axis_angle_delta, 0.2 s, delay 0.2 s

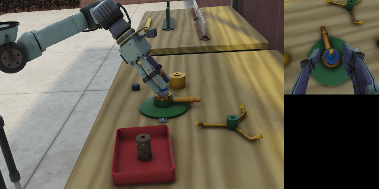R 652 -373 87, 45 -40 -80, -66 -75 0, 49. Base. Camera 339 -1166 431, 28 87 -41, 94 -34 -8

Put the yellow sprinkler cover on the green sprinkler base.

position: 0.2 0.1 7.3; rotation: 0.40 0.59 0.70 1.4
base: 0.0 0.0 0.0
